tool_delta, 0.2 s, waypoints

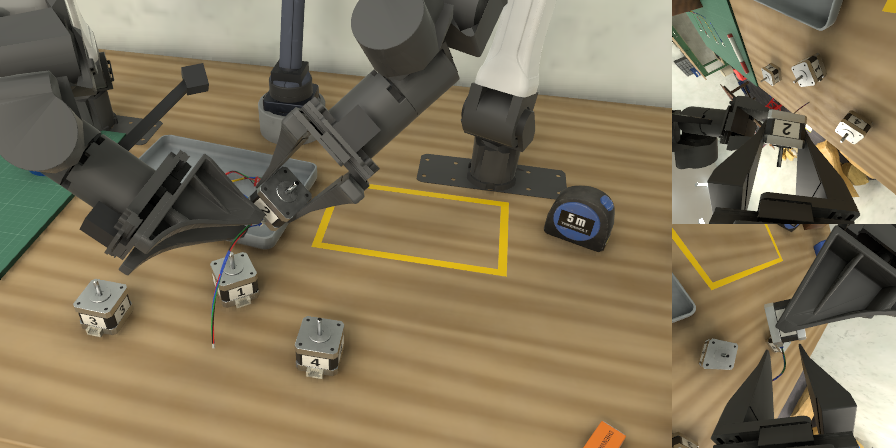R -88 383 462, 78 60 -19, 50 -77 -39, 38. L -54 376 488, -74 58 -33, 67 62 -40, 42. Camera 509, 0 64 77, 100 0 0

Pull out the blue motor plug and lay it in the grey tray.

R499497503501500501501 L500500500500500500490
